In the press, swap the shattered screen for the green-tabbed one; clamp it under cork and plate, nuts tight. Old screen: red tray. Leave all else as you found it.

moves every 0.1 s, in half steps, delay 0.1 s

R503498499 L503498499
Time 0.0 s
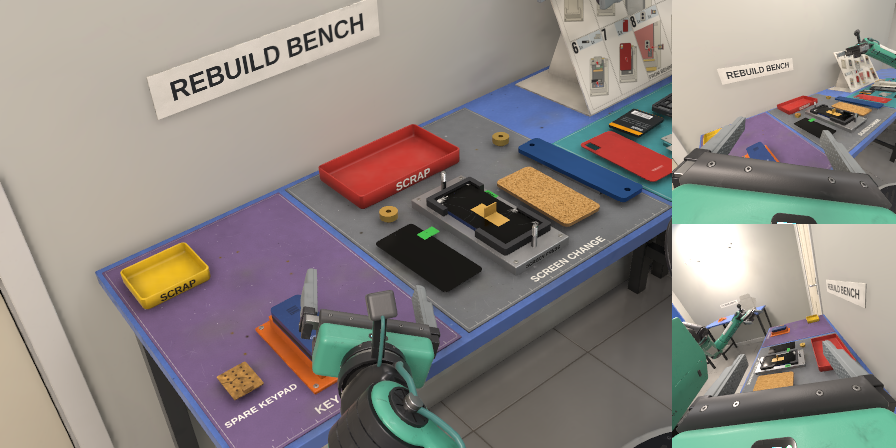C536 R577617553426511434435511575110e697657572 L489637411494507600595531503110e562682318

B498503498
B492512494
B485524488
B478535483
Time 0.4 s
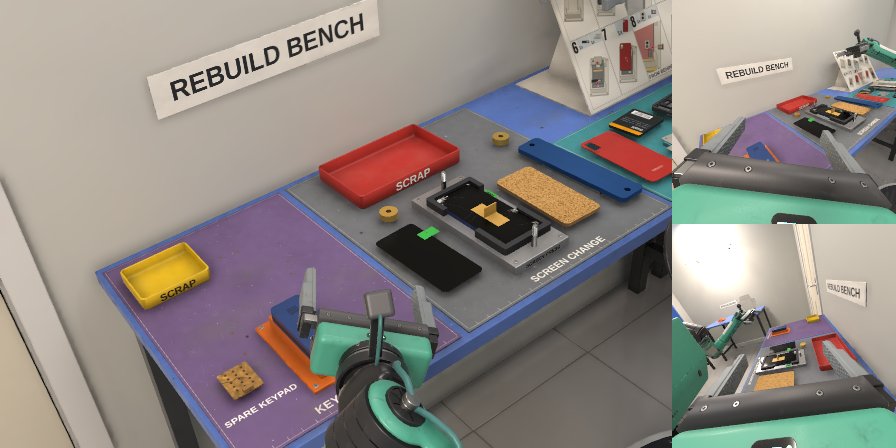C536 R578618551425510435436511576110e697657570 L489636410495508600595531502110e561682316

B473543478
B469549475
B468553473
B468553474
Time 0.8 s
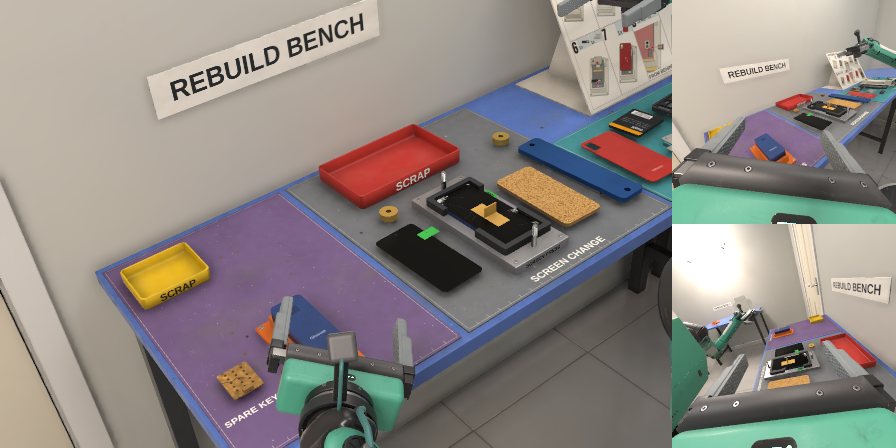C536 R581617532421511440441511580110e701657545 L482636397502507600595531496110e549682301

B469550475
B473543478
B478535482
B485525488
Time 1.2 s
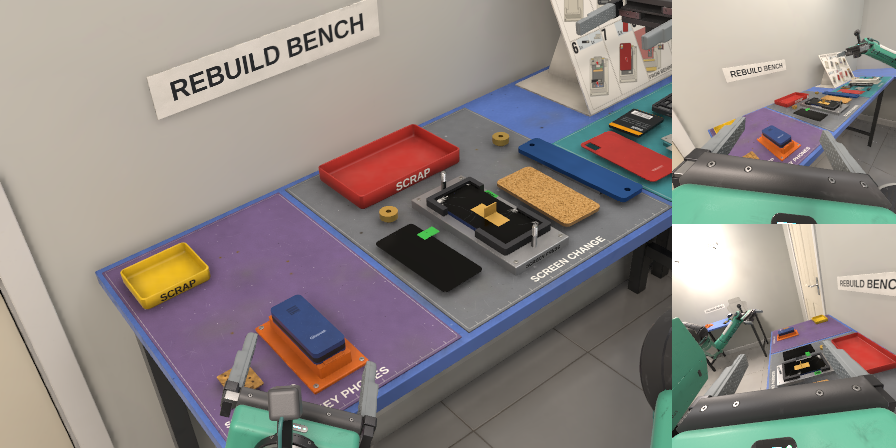C536 R582617512417511446447511584110e704657516 L474637384509507599594531489110e534682284

B492513493
hold
hold
hold
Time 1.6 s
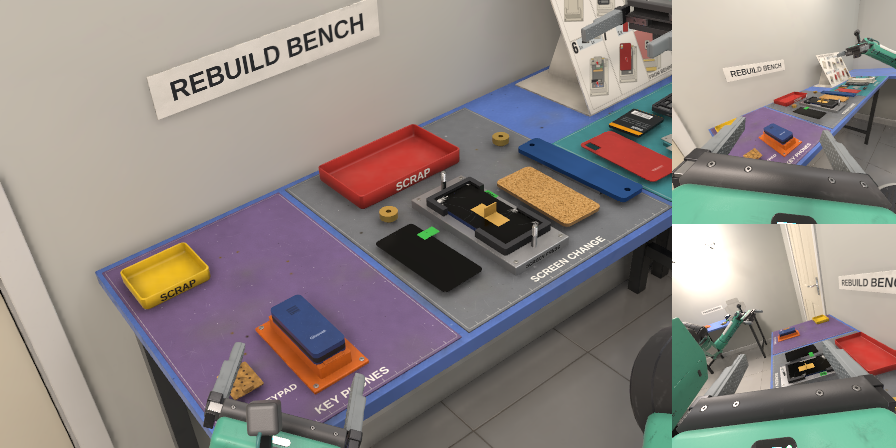C536 R583617508416511447448511585110e704657507 L472637383511507599594531487110e528682279

hold
hold
hold
hold
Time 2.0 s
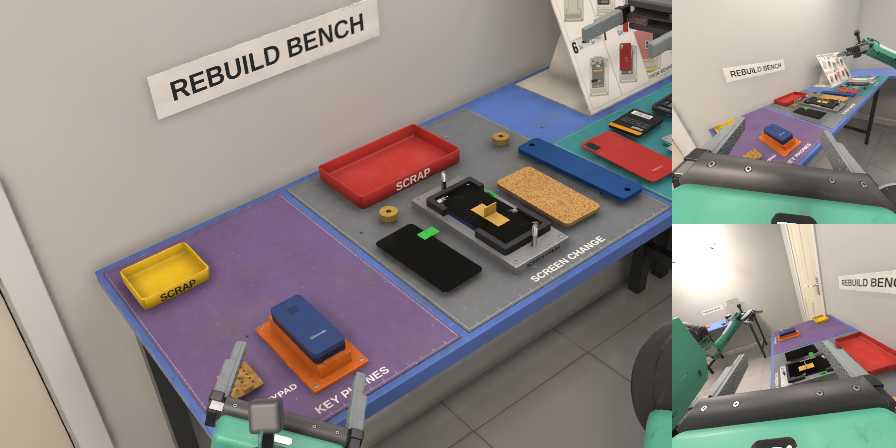C536 R583617508416511447448511585110e704657507 L472637382511507599594531487110e529682279

R481500494500504500460 L509498519503502497479
R455500488499512497460 L514498542506502492500
R432504485497522492460 L517498558512504483500
R418508482497530488460 L524498568516508474500
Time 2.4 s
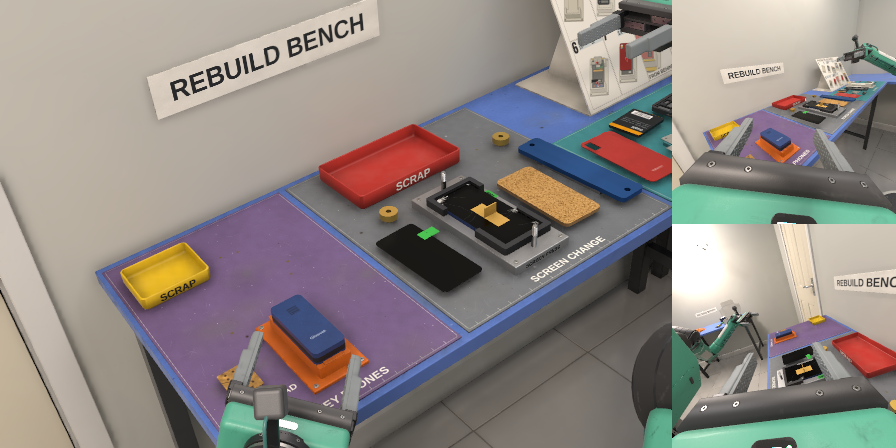C536 R576617507413512452454512588072e702657508 L474637389512504599595527487089e527683280

R408518476499530484471 L529498581516510470500
R403528471499524482500 L529500595512508468500e457502527
R405544468503516479500 L530502602507504470500e447490524
R413558465507508479500 L532504603502502472500e435476521
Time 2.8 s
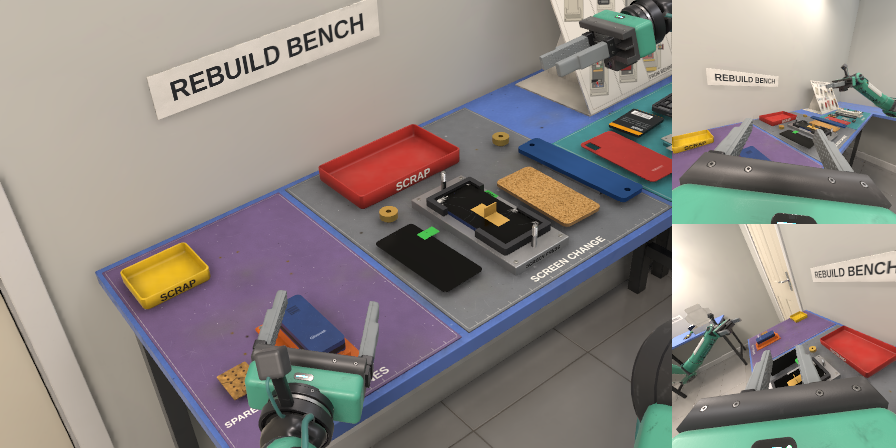C536 R556623502408522469472518594035e693650514 L479637407518490598598507483089e521685286

R423572461511498476500 L532504603496500474500e419454518
R434582461513490475500 L530506602490498478500e403428515
R455576468514486480500 L526510587488496483500
R472566474513486482500 L526510573486494487500
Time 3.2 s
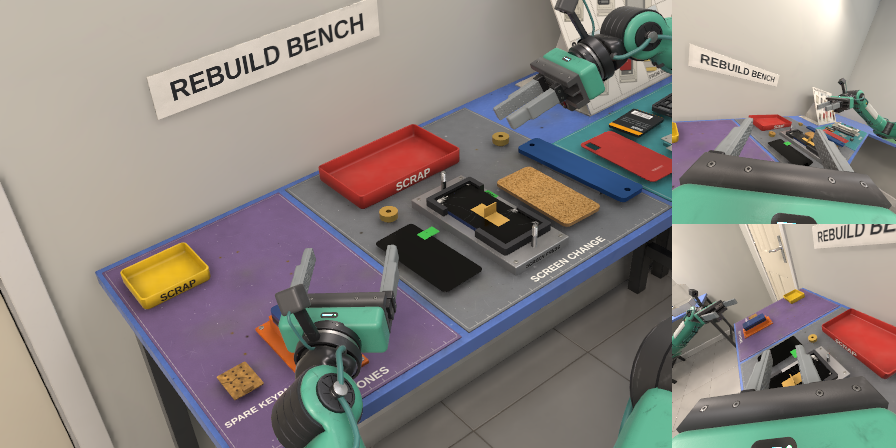C536 R540638494414539469472515595035e676649519 L486638430516490598598489483089e504676290

R481558478514486484500 L524510564485494489500
R489536486509490491500 L518506543487496494500
R497518492504494495500 L510504522492496498500
R502506496503496497500 L508502510496496500500
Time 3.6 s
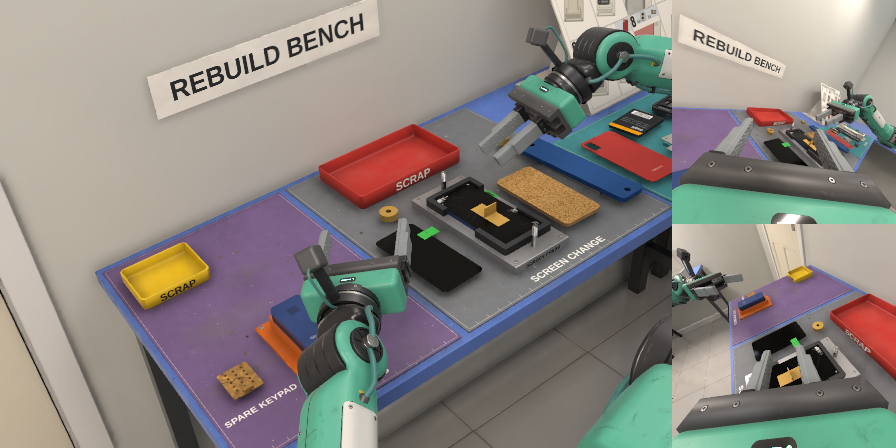C536 R536648491420549465466511593035e668650519 L489640441512497599598482488089e485651294

R502506496503496497500 L507502508496498498500
R501506498503496499500 L510500511
R499506497503496499500 L511500514496500498500
R500506496502496496500 L508500510496498500500e481460518
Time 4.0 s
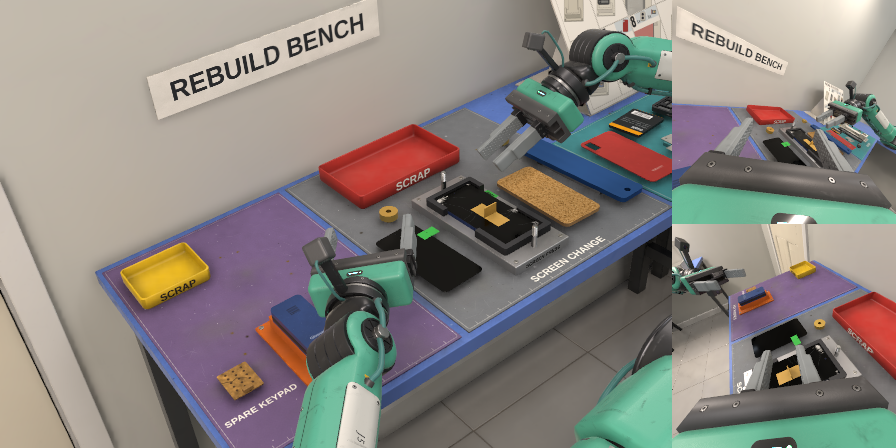C536 R536650490422551464463509592035e667650519 L491641444511500599598480490089e479639296

R502506496 L501502507496496500500
R502506496503498499500 L503502508496496498500
R501506498503496499500 L507500510496498498500
R501506498503496497500 L508502510496498500500
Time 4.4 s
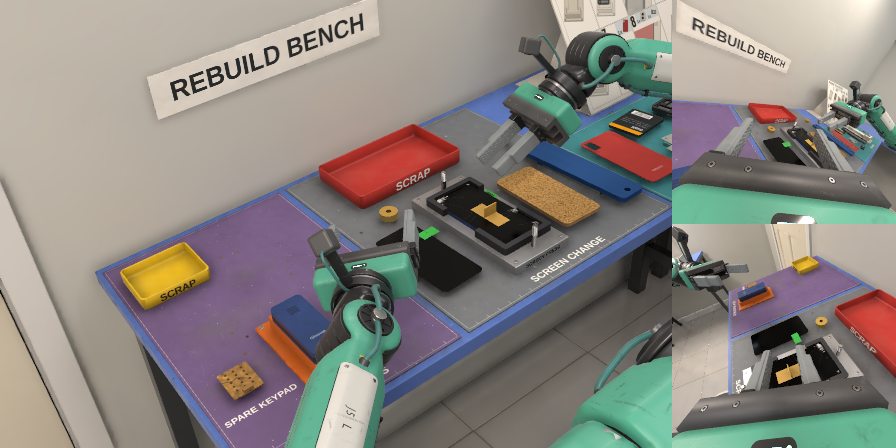C536 R536652490424553463461509592035e666650519 L491641447508502600598479492089e476631300

R499506497503496497500 L507504510496498500500
R500506496 L507502510496498498500
R502506496503496499500 L507502510496498498500
R502506496503496497500 L507502510496498500500
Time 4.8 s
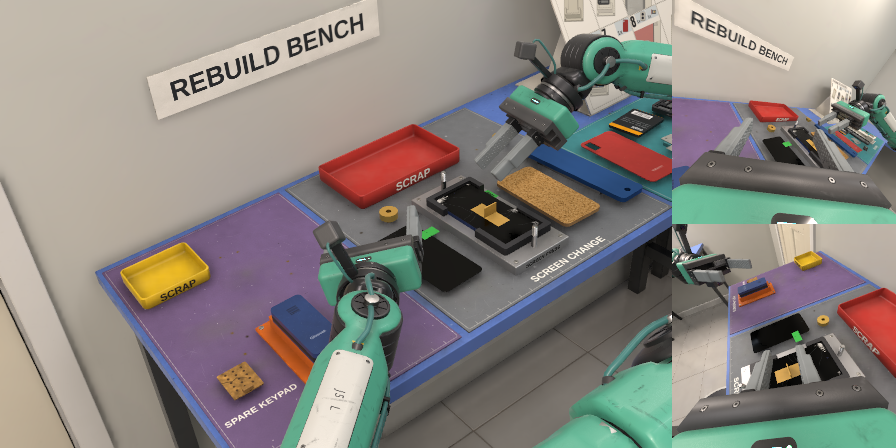C536 R535654489426555462458507591035e664650519 L492642449506506600597478495089e474630303

R502508496504494495500 L509504515492496498500
R501516494508490493500 L518510528488492497500
R499522493510484492500 L524516539481490498500
R499524493513482491500 L528524546477488498500
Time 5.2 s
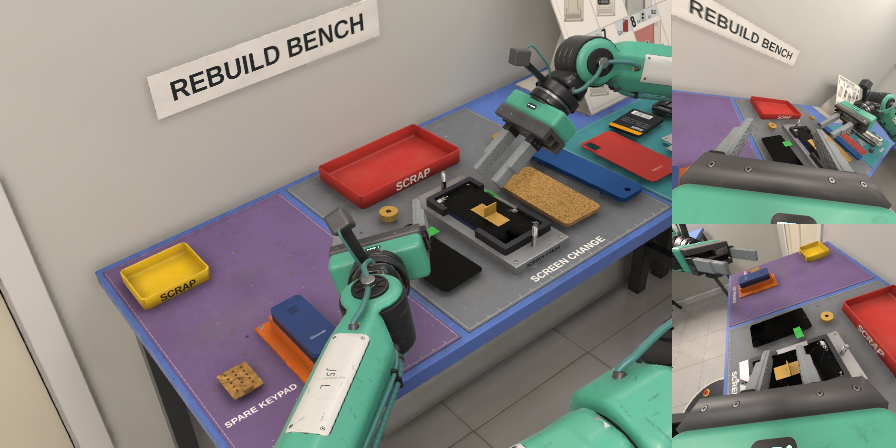C536 R535657488431560460453505588035e662649519 L494644454502512599597476501089e471631308

R502524492515482491500 L534528546474484499500
R502522492512484492500 L539534544470482499500
R502514495507490494500 L542536539467480500500
L538536533469478501500
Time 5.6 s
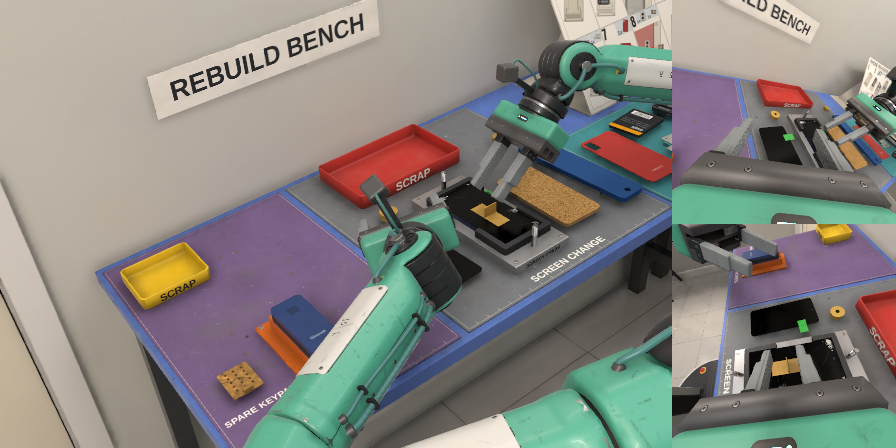C536 R534662487440568458443500582035e657648519 L501651464491532594596477517089e465634327

R503498499 L535536525471476502500
L528534520471476502500
L522534514470476504500
L515530511472474505500
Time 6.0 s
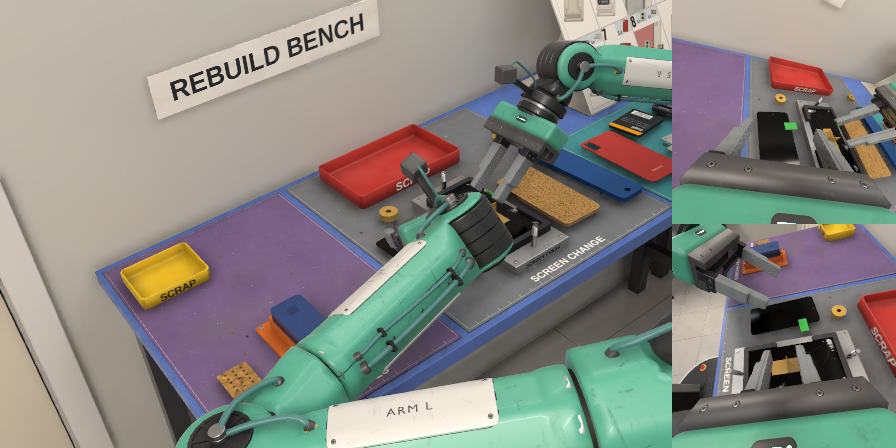C536 R534662487441569458442500582035e656648519 L508659470475552582591483538089e462638351

L509528504472474505500
L504526500472476505500
L502526496476480504500
L500520496483484503500
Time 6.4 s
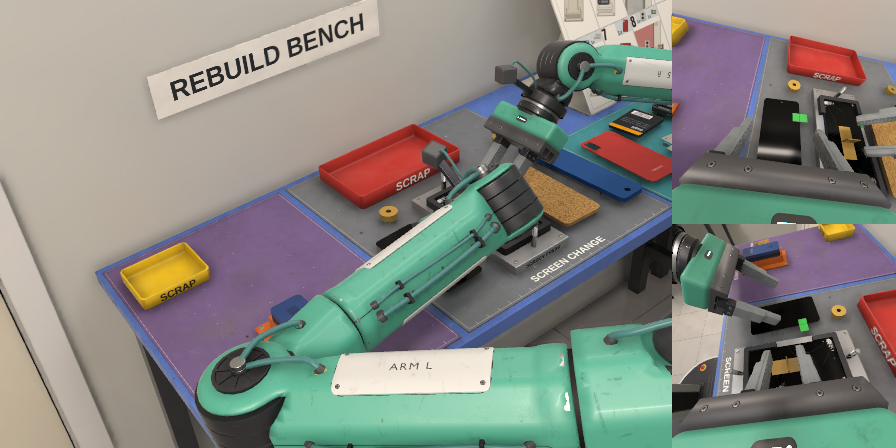C536 R534662487441569458442500582035e656648519 L509666471461566564583495556089e464638370

L500512496490490502500
hold
hold
hold
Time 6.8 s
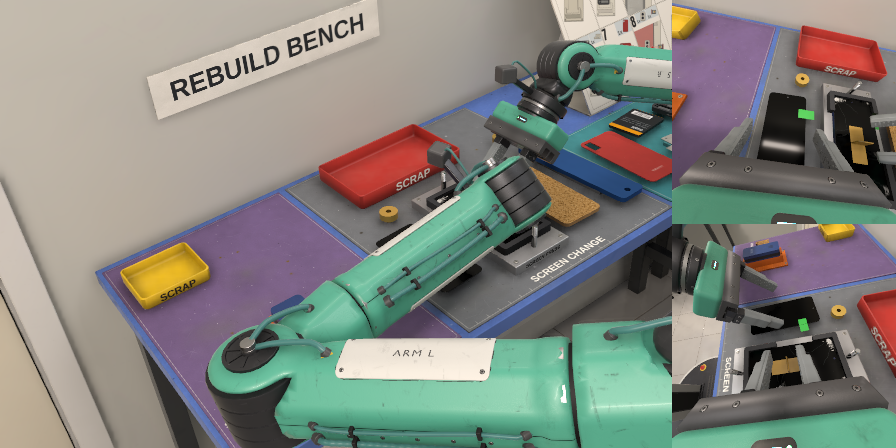C536 R534662487441569458442500582035e656648519 L509668470456569557579500561089e466639377

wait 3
L501496498
hold
hold
L502500501
R502508496 L501508507500498500500
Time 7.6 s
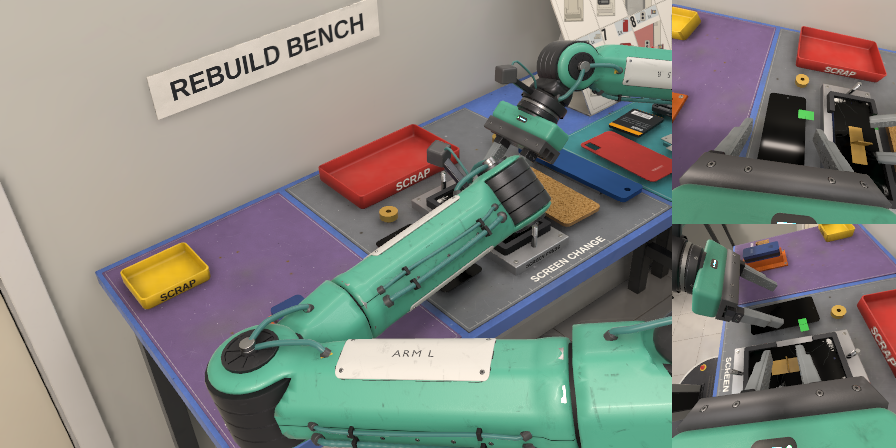C536 R534662487441568458442500582035e656648519 L509668470456569557579500561089e466639377

R502520495501498503500 L500518515
R500528496 L498522514500498500500
R500528496502498501500 L498524508
R501526494 L498522504
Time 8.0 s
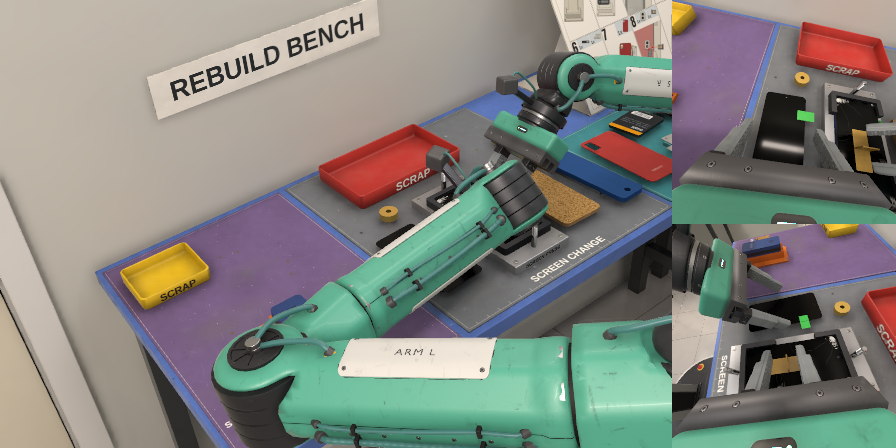C536 R534667486440568457441499581035e657650519 L509672473456570556579500562089e467640378

R501524494 L499518502
R502518496
R501514498
L501498498
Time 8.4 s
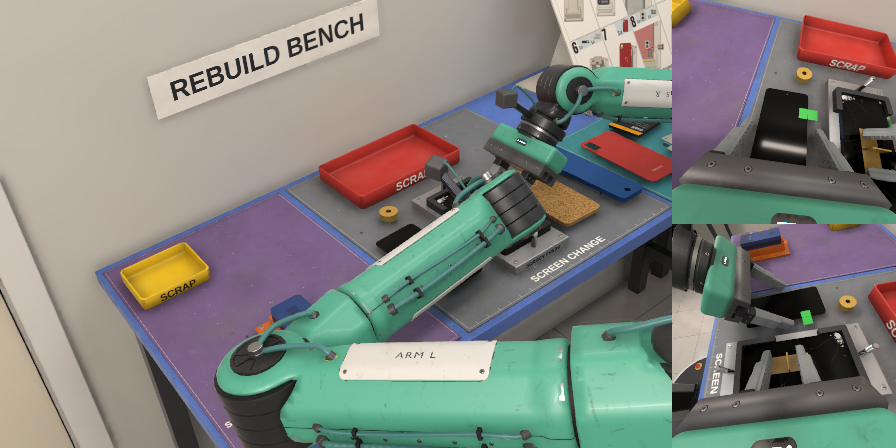C536 R534671485440568457441499581035e657652518 L508675474456570557579500562089e467642378

hold
hold
hold
R501500498503500499500
R501488498
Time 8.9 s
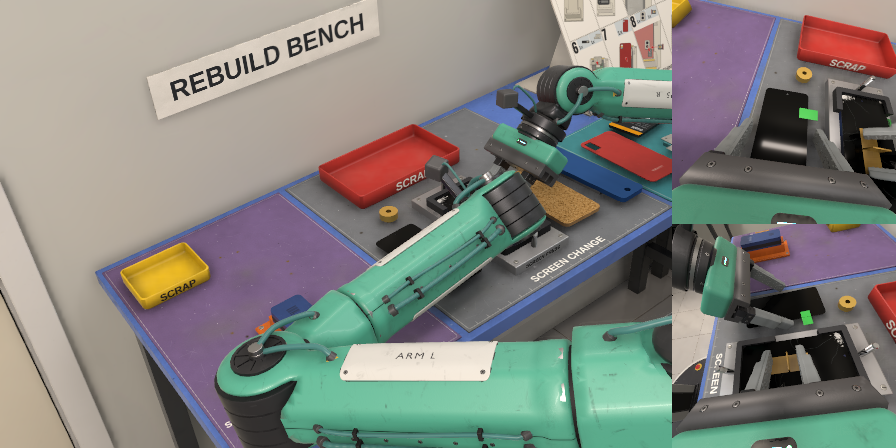C536 R534671485440567457441499581035e657653518 L508675474456570557579500562089e467642378

R501480498
R501480498
R503498499
R501514498
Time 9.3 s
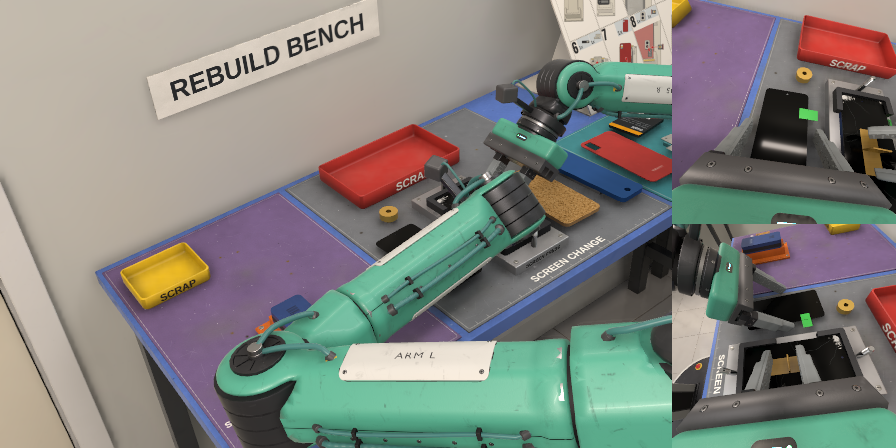C536 R534669485440568458441499581035e657651518 L508675474456570557579500562089e467642378

R500522500
R500518500
R503512499
hold
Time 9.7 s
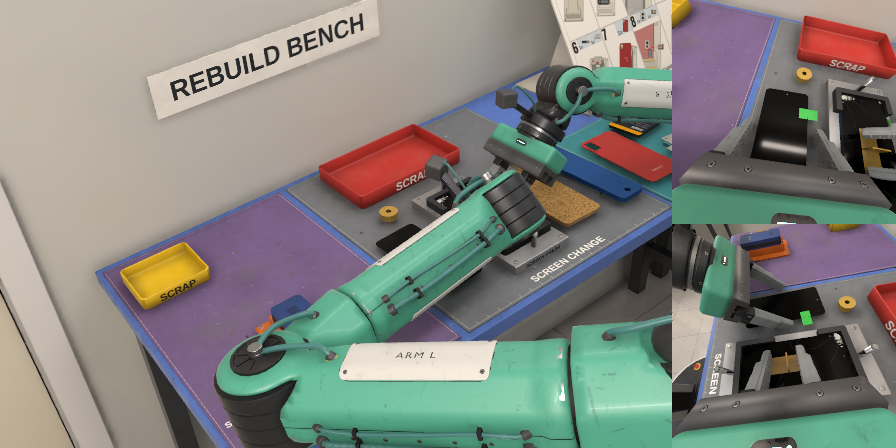C536 R534671485440568458441498581035e657653518 L508675474456569557579500562089e467642378

hold
hold
R502500501
R505490504
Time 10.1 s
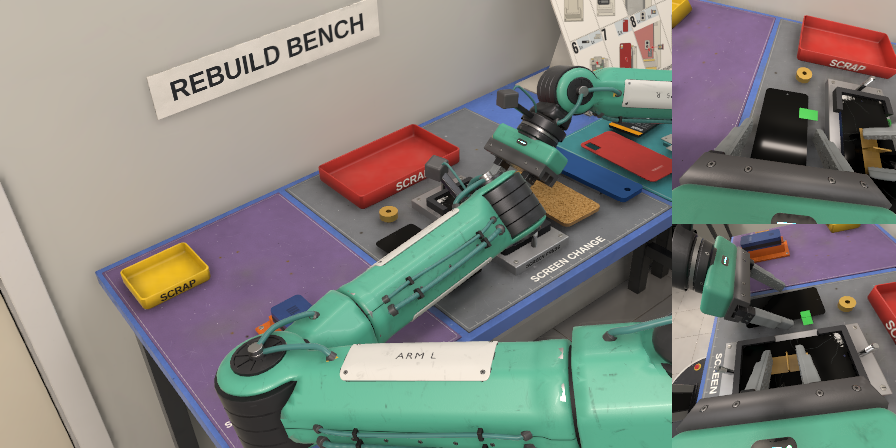C536 R534671485440568457441499581035e657653518 L508675474456569557579500562089e467642378

R506488507501500498500
R507492508501502498500
R506496505
R504498502500500500500
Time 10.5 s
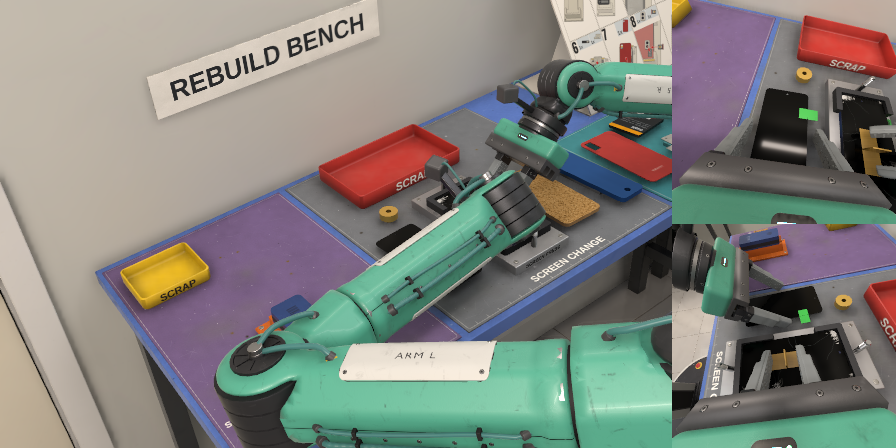C536 R535670487441569458442499581035e658652518 L508675474456570557579500562089e467642378

R502498501
hold
R501498498500500500465 L501498498500500500460
L503498499500500500460
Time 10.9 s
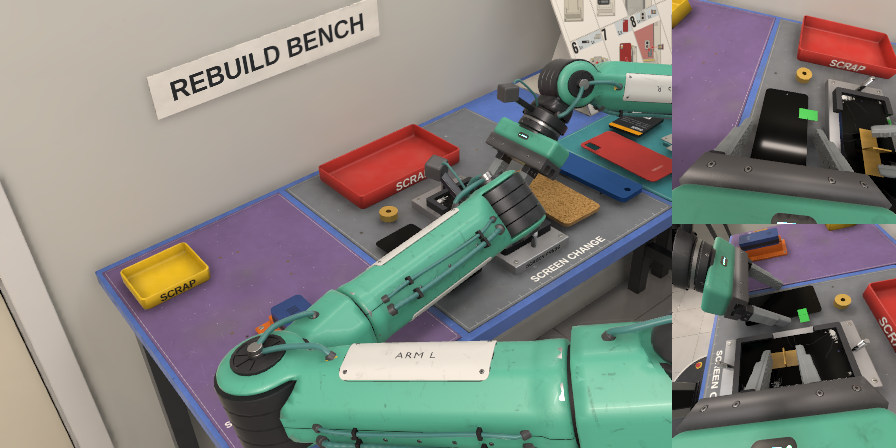C536 R535670487441569458442499581035e658652518 L508675474456570557579500562089e467642378

L503498499502500501460
L501498498502500501460
R503494499 L501498498500500500490
R500474500 L501498498500500500490
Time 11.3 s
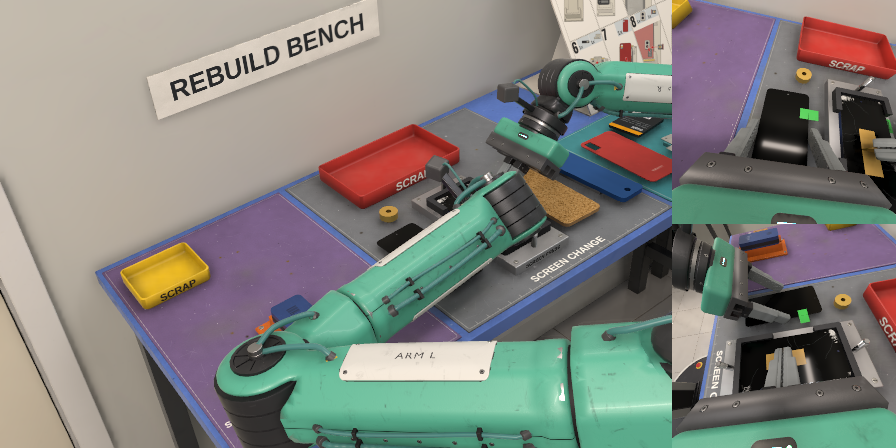C536 R535670487441569458442500581001e658652518 L508675474455569557579500562073e467643378

R496454505500502500500 L503498499500500500490
R484448517500510500500
R471454531500518500500
R462466540500528500500
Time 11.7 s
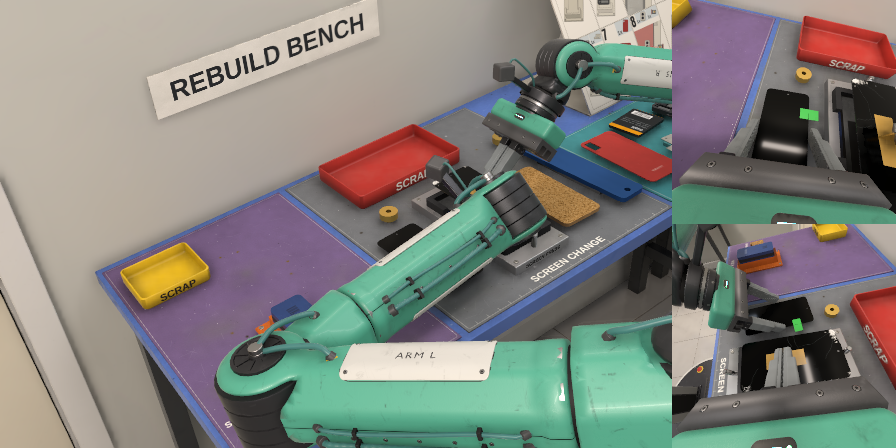C536 R533661490439569461446500584001e656648519 L509675474456569557579500562073e467643378

R460482545500534500500
R459492547502538501500
R458496549502538501500
R458498549502538501500
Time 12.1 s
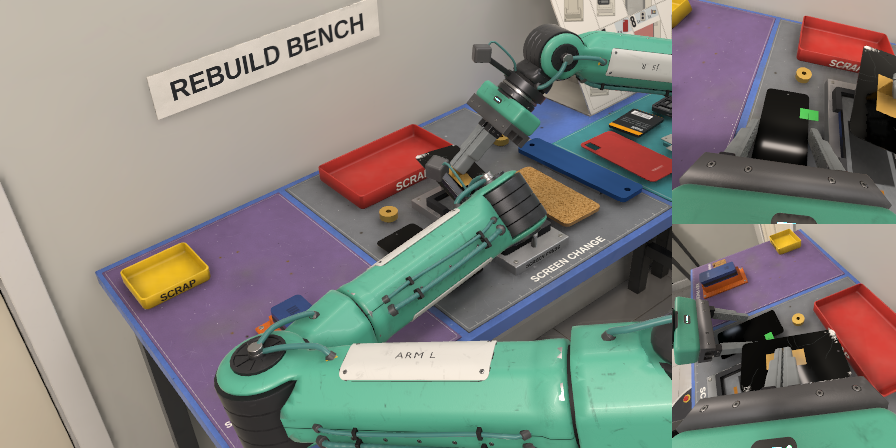C536 R525658499432569475465500594001e652644520 L509675474456569557579500562073e467643378

R460498550500540500500 L500494500
R461498548500540500500 L500476500
R461498548502538501500 L505456502
R461498548502538501500 L527448517
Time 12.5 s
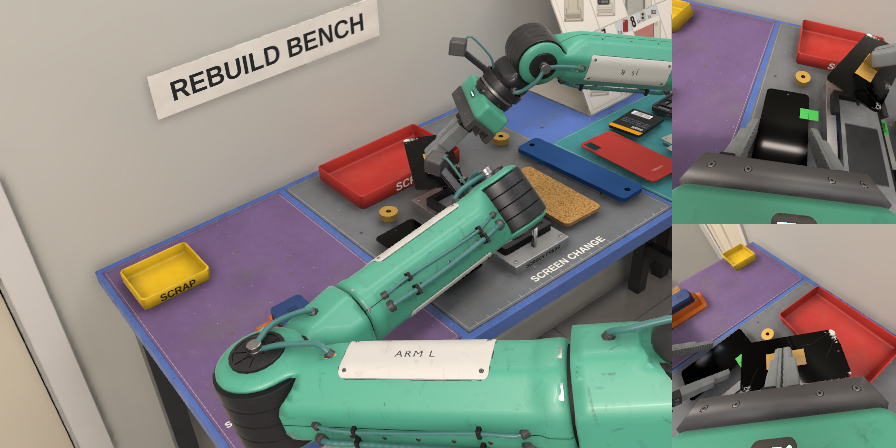C536 R516658510428569495493500600001e645641520 L508673474456569557579500562073e467642378

R462498549502538501500 L550452536
R462498549502538501500e451484491 L569468551500502500500
R464498550502538501500 L579486558
R465496548500538500500 L576498555503502499500
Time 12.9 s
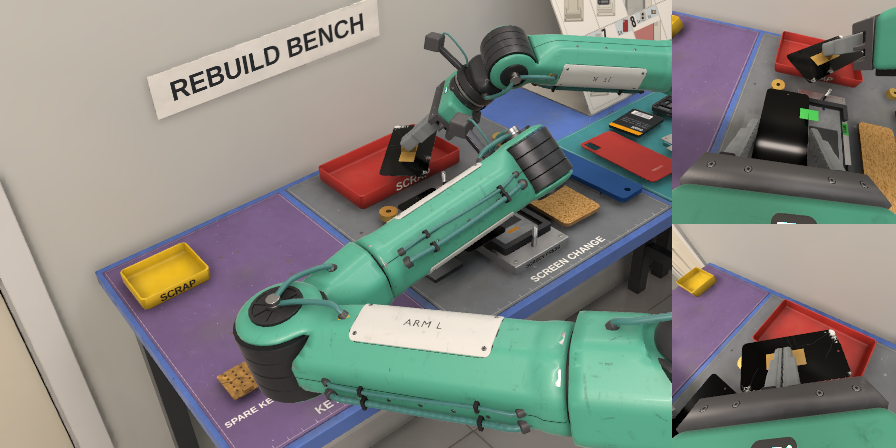C536 R506658522430569518524499597001e636639518 L520664482456570557579499561073e471638391

R466498546500540500500 L566504548503502499500
R468502541502540501500 L547514532
R473510536502538501500 L528520520503502499500
R483518527502538501500 L512514508
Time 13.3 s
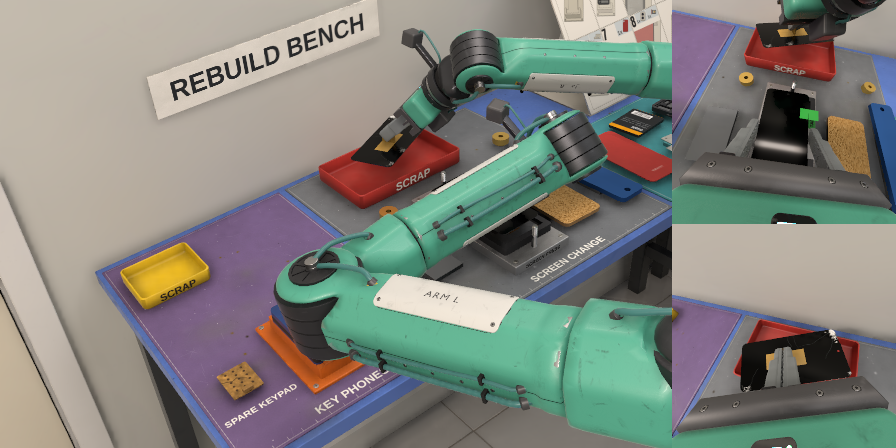C536 R498659532437569537551500586001e625637515 L532666492457569558580499561073e480640407

R493524516503538499500 L504504500500502500500
R500526509501532498500
R503522503500526500500
R504514500
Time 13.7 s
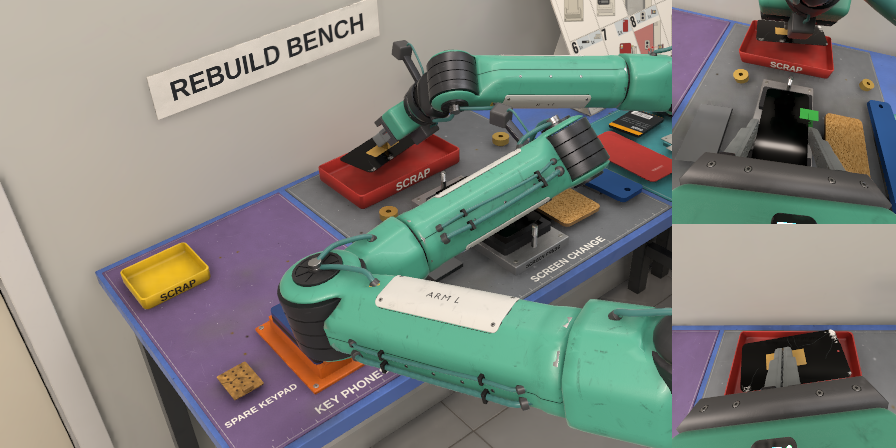C536 R496664536449569552571499571001e617638511 L532668492458569559580498560073e481641408

hold
hold
hold
hold
R501512498500502500500 L501504498
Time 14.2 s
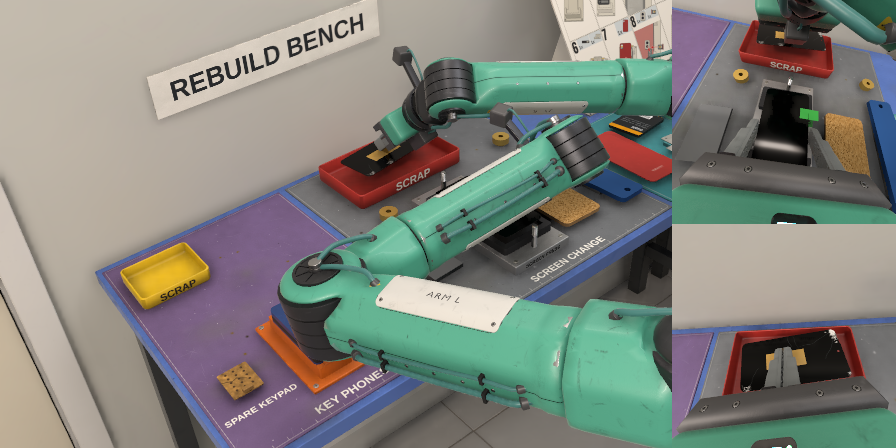C536 R497666536451569554573499568001e616639510 L532668492458569559580498560073e481641408

R503526499 L501510498501500498500
R501532498502502501500 L501512498
R503528499 L501510498
R502524496 L503506499
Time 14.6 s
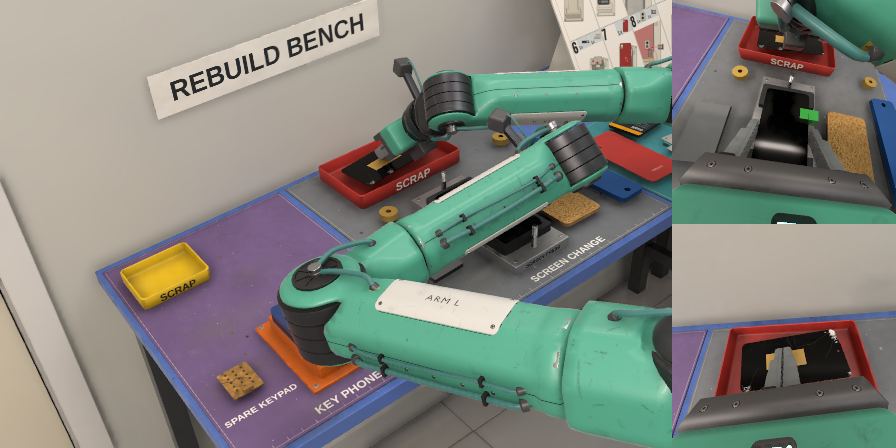C536 R496671536452568555574499567001e616641509 L532670492458569559580497560073e481642407

R503516499499500502500 L503504499
R501508498
hold
hold
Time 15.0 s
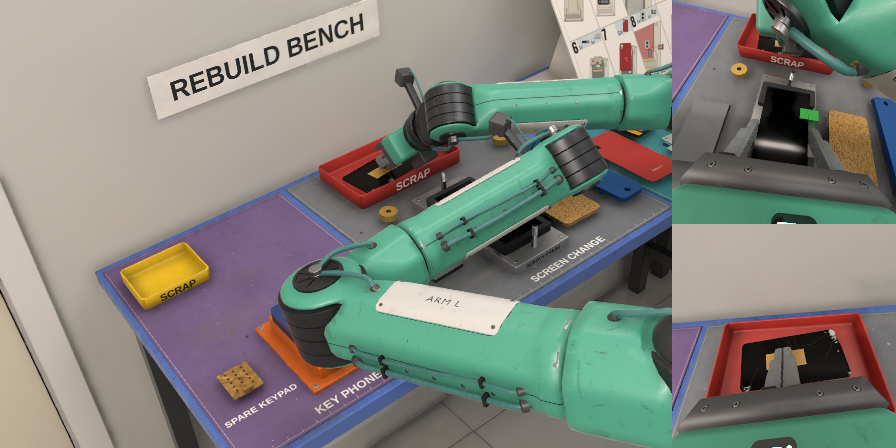C536 R497674536451568555574500567001e616643509 L532671492458569559580497560073e481643407

hold
R503498499500500500540 L501500498500500500515
R503498499500500500540
R503498499500500500540
R501498498501500498540
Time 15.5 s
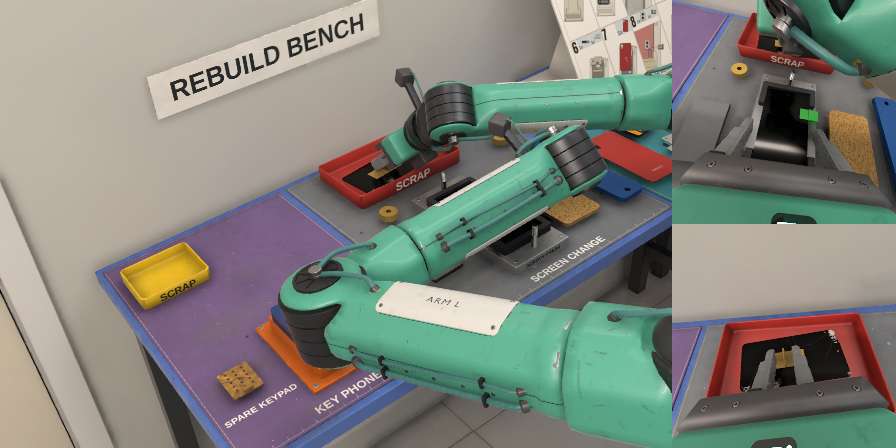C536 R497674536451568555574500567035e616644509 L532671492459569559580497560088e481643407

R501498498500500500540
R501498498500500500525
hold
hold
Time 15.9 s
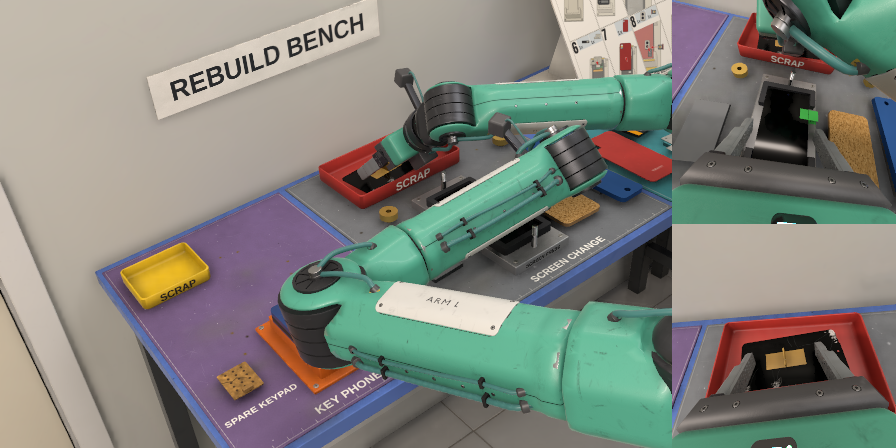C536 R497675536452568555574499567088e616644509 L532671492459569559580497560088e481643407

L500486500500502500500
L500466500500504500500
R503496499 L483454503500506500500
R503494499 L457454511502512501500
